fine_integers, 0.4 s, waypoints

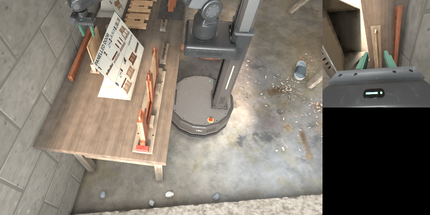R 697 181 1017, 0 0 -100, 100 -1 0, 46. Base. Camera 173 1164 1849, 8 -55 -83, -99 -11 -2
69721,18124,101658,22310,22105,-11,4583,0,0,0

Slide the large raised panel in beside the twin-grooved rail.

69834,17238,95694,22407,22008,-30,4583,7,17,1
